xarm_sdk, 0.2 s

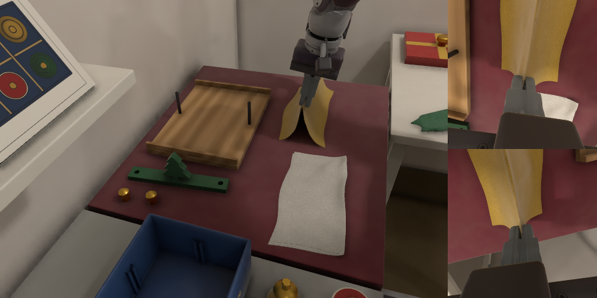R 398 -404 105, 12 -1 -99, 99 -5 12, 2. L 405 -210 103, 14 -1 -99, -99 4 -14, 2. Base. Camera 350 473 533, 27 -72 -64, -95 -30 -6
right.set_servo_cartesian([398.2, -404.0, 105.1, 172.9, 0.2, 87.2])
right.set_gripper_position(20)
left.set_servo_cartesian([404.6, -209.8, 102.6, -171.9, -0.2, -92.6])
left.set_gripper_position(17)
base.move(0.0, 0.0, 0.0)

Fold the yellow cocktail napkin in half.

right.set_servo_cartesian([420.1, -405.5, 141.9, 170.5, 0.1, 87.1])
right.set_gripper_position(49)
left.set_servo_cartesian([426.1, -211.5, 139.0, -166.2, 0.2, -92.7])
left.set_gripper_position(0)
base.move(0.1, -0.1, 0.0)
